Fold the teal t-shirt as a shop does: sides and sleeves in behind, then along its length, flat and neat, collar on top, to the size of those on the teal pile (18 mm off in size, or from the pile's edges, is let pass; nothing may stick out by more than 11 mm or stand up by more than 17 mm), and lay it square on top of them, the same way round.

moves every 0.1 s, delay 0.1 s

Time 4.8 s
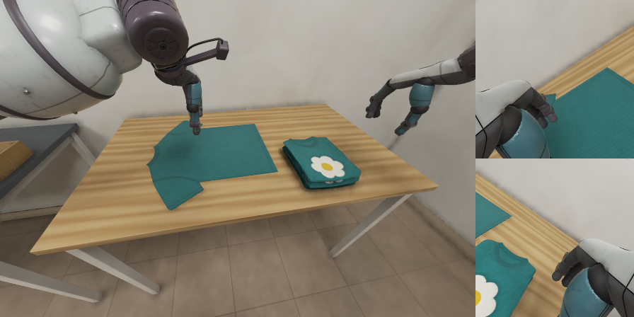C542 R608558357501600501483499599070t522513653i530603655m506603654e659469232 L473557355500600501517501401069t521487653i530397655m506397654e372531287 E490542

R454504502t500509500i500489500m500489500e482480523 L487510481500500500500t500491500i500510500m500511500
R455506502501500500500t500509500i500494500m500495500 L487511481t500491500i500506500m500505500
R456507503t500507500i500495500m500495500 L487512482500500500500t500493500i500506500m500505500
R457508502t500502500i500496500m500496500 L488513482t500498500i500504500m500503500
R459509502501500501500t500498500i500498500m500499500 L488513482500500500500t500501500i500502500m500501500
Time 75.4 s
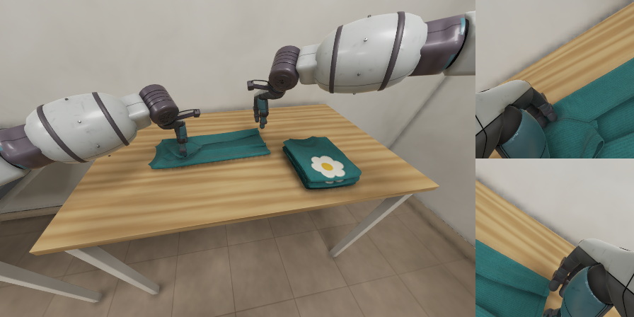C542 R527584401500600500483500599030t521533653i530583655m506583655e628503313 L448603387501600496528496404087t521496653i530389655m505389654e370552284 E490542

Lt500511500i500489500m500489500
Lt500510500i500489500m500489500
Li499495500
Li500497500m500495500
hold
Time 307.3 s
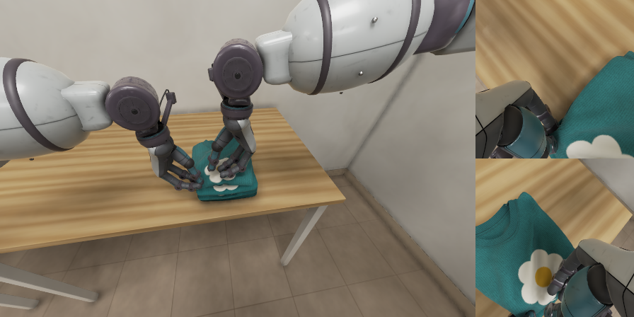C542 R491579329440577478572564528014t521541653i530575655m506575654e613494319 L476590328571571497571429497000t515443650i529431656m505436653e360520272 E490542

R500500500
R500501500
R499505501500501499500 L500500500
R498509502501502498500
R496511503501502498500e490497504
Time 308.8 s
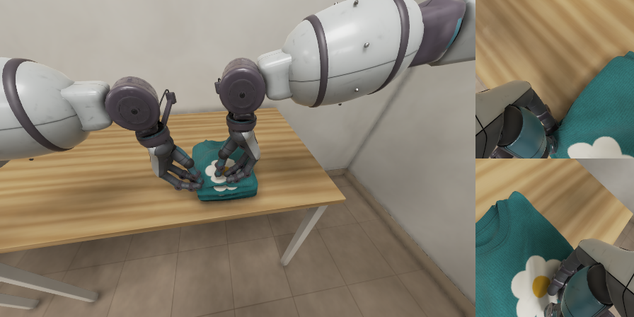C542 R496587330442579481575561526013t521541653i530575655m506575654e615497319 L476590328571571497571429497000t515443650i529431656m505436653e360520272 E490542

R511500502m500501501
R511500501
R511501501e510499494
R512500501
R512500501m501501500
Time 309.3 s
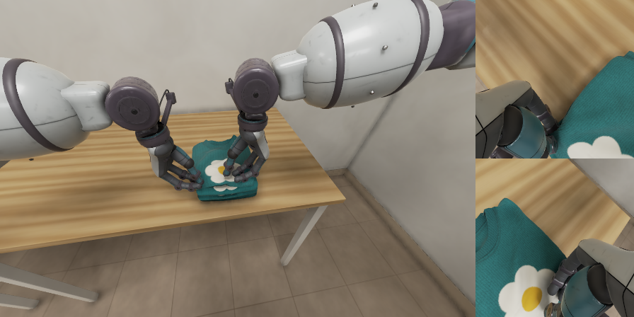C542 R502587331442579481575561526013t521541653i530575655m506575655e621498316 L476590328571571497571429497000t515443650i529431656m505436653e360521272 E490542

R511501501
R511501502
R511500502m500502501
R511500501
R511500501m499502501
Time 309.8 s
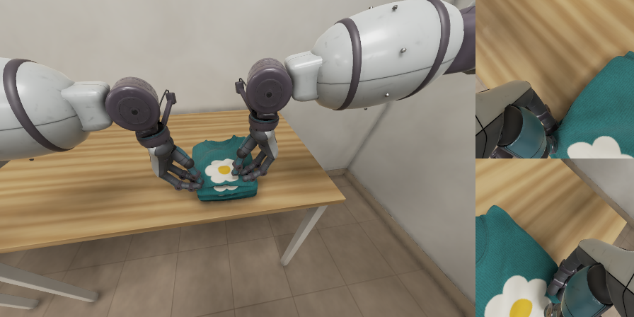C542 R508587332442579481575561526014t521541653i530575655m507575655e626499313 L476590328571571497571429497000t515443650i529431656m505436653e360521272 E490542

R511500502
R511500502m499501500
R511500502e511510495
R511500501e513513495
R511500502m500499499e512513495
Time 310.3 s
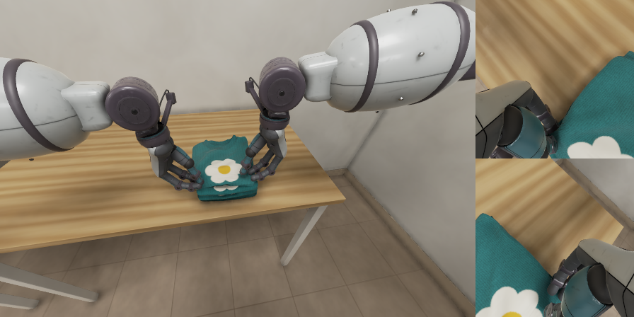C542 R515587333442579481575561526014t521541653i530575655m505576655e633504309 L476590328571571497571429497000t515443650i529431656m505436653e360521272 E490542

R510499502e511507494
R511499502
R511499501
R511499501
R511498502
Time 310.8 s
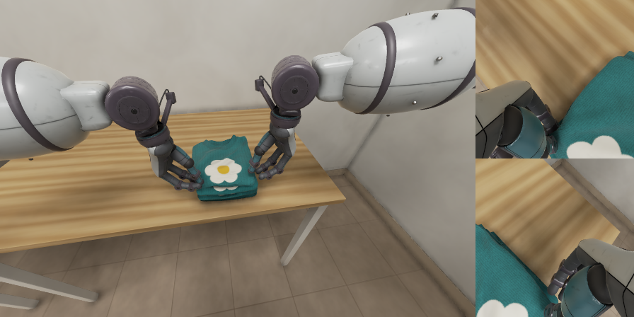C542 R520586334442579481575561526014t521541653i530575655m505575654e638506305 L476590328571571497571429497000t515443650i529431656m505436653e360520272 E490542

R511496502
R511494502
R510494502499500500500
R506497502
R502499501
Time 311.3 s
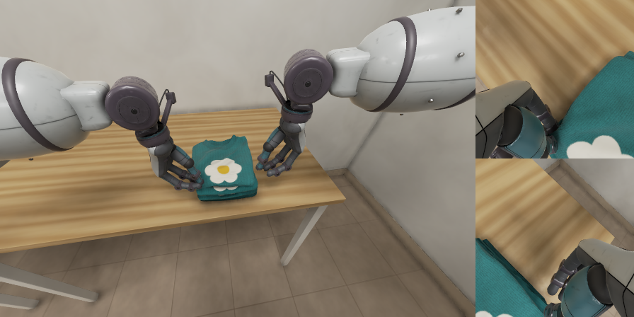C542 R525584335442579480575561525014t521541653i530575655m505575654e642507302 L476590328571571497571429497000t515443650i529431656m505436653e360520272 E490542

hold
hold
R491495498
R481490497500500501500e486487509
R476490496e482487512
R475492496e483491513
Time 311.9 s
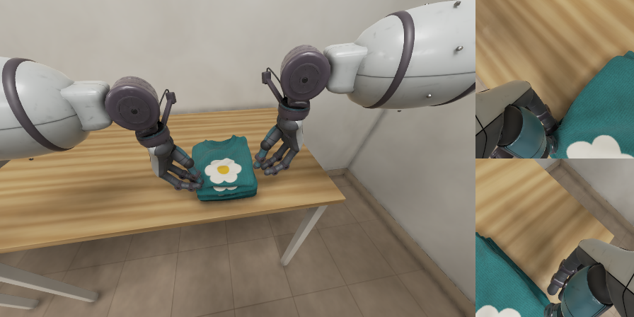C542 R522582334442579480575562525014t521541653i530575655m505575654e640505304 L476590328571571497571429497000t515443650i529431656m505436653e360520272 E490542

R475496496500500501500e481494514
R475498496e480493514
R474501496499500501500e480493514
R473504496
R472507495500500501500
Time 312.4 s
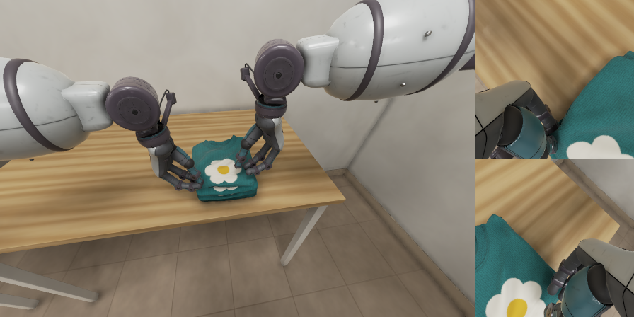C542 R508580332441578480574563525014t521541653i530575655m505575654e629501311 L476590328571571497571429497000t515443650i529431656m505436653e360521272 E490542

R474509496
R484509497500500501500
R494508499
R500508500
R501508500
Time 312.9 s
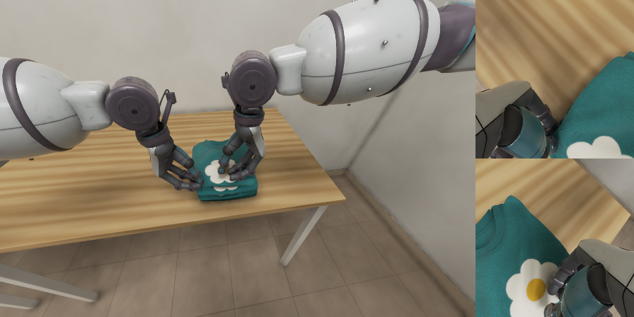C542 R498584330440577480573563525014t521541653i530575655m505575654e620501318 L476590328571571497571429497000t515443650i529431656m505436653e360520272 E490542

R500508500
R499508500
R499505500
Rm500500501
hold
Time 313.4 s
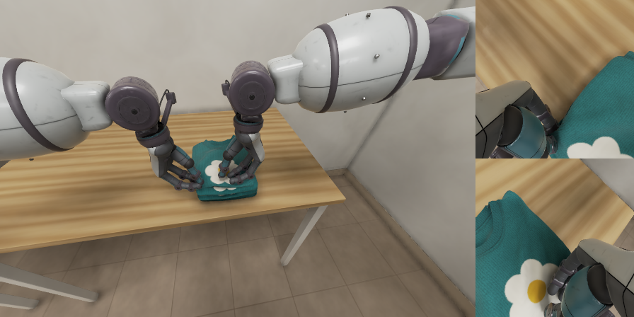C542 R498587330440577480573563525014t521541653i530575655m505575654e619503319 L476590328571571497571429497000t515443650i529431656m505436653e360520272 E490542

Rm501501501
hold
Rm500502501
Lt509477490i500523490m502509496
L498500499t508489496i500515494m501504498
Rm500502500 L497500499t506504502i500504498m501498500
L497500499t505513503i500497499m500492501
L498499499t506511503i499500499m500496501
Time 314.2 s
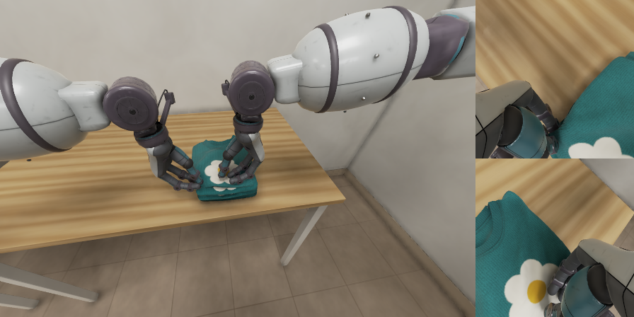C542 R498587330440577480573563525014t521541653i530575655m506575654e619503319 L475590328571571497571429497000t518448652i530430655m505433654e359521271 E490542

L498499499t505512502i500497499m500494501
L499498499t502505501i500498500m501498500
L499499499t500505500i500495500m501495500
L498499499t499500500i500498500m500498500
Ri501500500m500503501 L498499499t499503500i500495500m500495500
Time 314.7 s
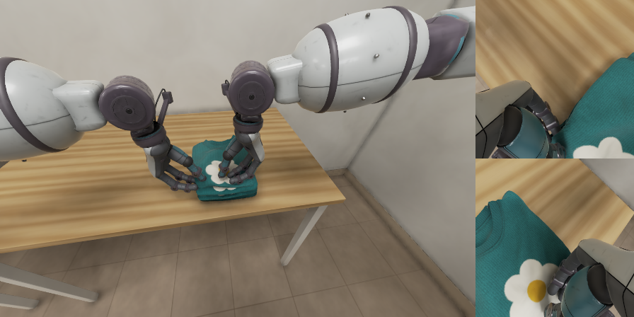C542 R498587330440577480573563525014t521541653i530575655m506575654e619503319 L474589327571571497571429497013t522459654i530426654m506426654e358521270 E490542

L498498499t499501500i500498500m500498500
L498498499t500505500i500495500m500495500
L497499499i500496500m500496500
L495499499
Ri499501500 L493498499
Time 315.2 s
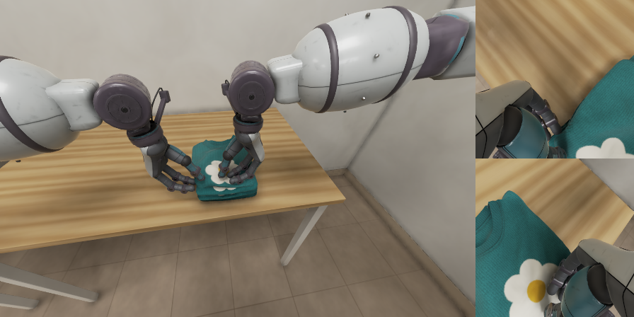C542 R498587330440577480573563525014t521541653i531575654m506575654e619503319 L473588326571571497571429497023t522464654i530420654m506420654e357520268 E490542

L492498499
L492498499
L493498499
L494499499
Ri500501501m500502502
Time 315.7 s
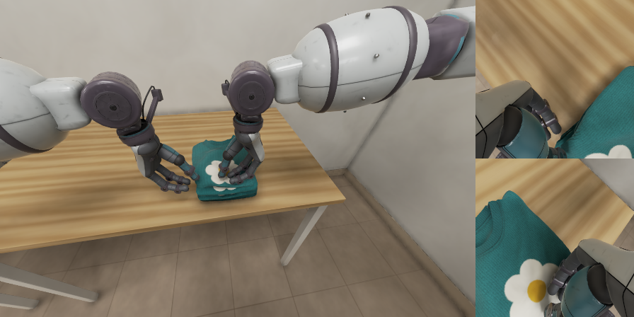C542 R498587330440577480573563525014t521541653i530575654m506575654e619503319 L469587325571571497571429497024t522464654i530420654m506420654e355521265 E490542

hold
hold
Rm499502500
L496500504500499499500t500501500i500499500m500499500
L489499510500498498500
L483499515500498498500i500499500m500499500e495502492
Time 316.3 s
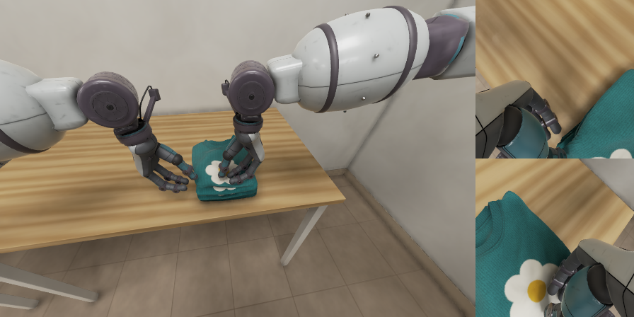C542 R497587330440577480573563525014t521541653i530575655m505575655e619503319 L467587327572570498570428498025t522465654i530419654m506419654e354522263 E490542

Rm500503501e500497499 L483500518500498497500t500501500e495501492
Ri500500499 L485500519500497497500t500502500i500499500m500499500
L487501519500497497500
L489501520501497497500i500498500m500498500
L491502521501497497500
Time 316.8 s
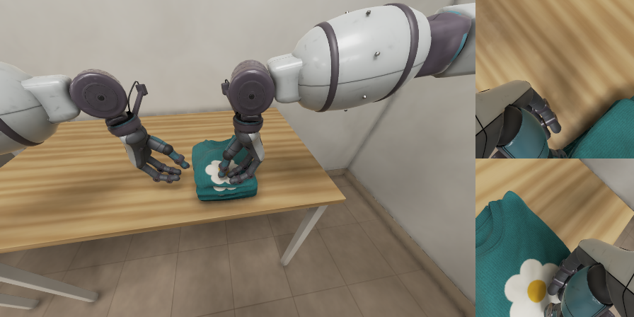C542 R497587330440577480573563525014t521541653i530575654m505575655e619502318 L459587338575566502566425501028t521467654i530418654m506418655e352523261 E490542

Rm501502500 L492502522500498497500t500501500
L494502522500497498500i500499500m500499500
L496503523500497498500t500502500i500499500m500499500e504500507
Ri501500501m500502501 L498503524501497497500i500499500m500499500
L499503524501497497500t500502500i500498500m500498500
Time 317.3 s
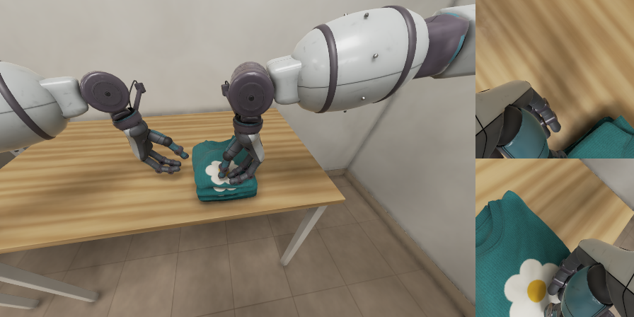C542 R497588330440577480573563525014t521541653i530575654m506576654e618502319 L457589351579562505561421504032t521468654i530416654m506416655e354526264 E490542

L501506524500497497500i500499500m500499500
L503504526501497497500t500502500i500499500m500499500
Ri499501500m499502501 L504505527501497497500i500499500m500499500
L504504521e508500512
L502502511500499499500
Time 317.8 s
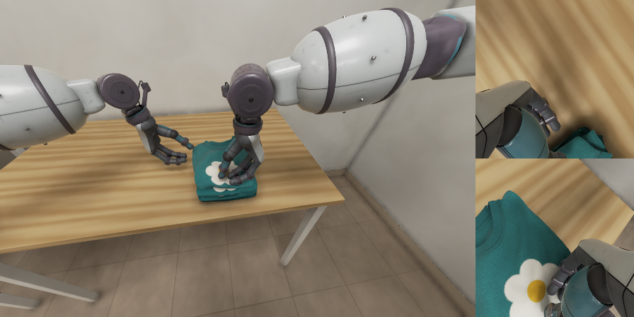C542 R497588330440577480573563525014t521541653i530575655m506575654e619502319 L458591364581557509557418506036t521470654i530414654m506414655e359529271 E490542

hold
Ri500501500
Rm500503501
hold
hold
L504500501500500502500
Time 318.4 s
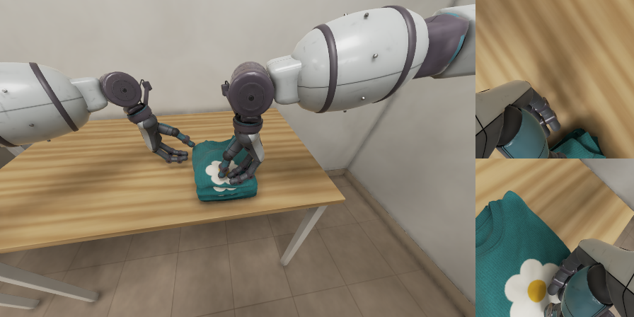C542 R497588330440577480573563525014t521541653i530575655m506575655e619502319 L458590364582557509557418507036t521470654i530414654m506414655e359528272 E490542

L508500501500500503500
L510500501500500504500
L510501501499499504500t500499500i500501500m500501500
Rm500502501 L510500501499500504500
L508500501500500504500t500497500m500502500
